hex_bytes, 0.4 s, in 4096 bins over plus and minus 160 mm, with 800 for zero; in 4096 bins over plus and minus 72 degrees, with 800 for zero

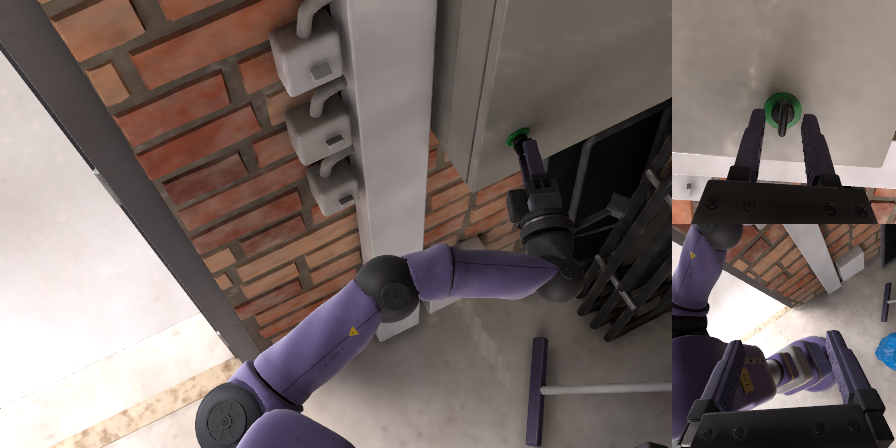R 155 836 91, -33 64 70, 92 39 8, 68. L 189 947 524, -11 0 99, 0 100 0, 30. Camera 2043, -7 91 41, 100 8 0

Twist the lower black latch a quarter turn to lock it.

8008008008008008000008038068498008008008F0
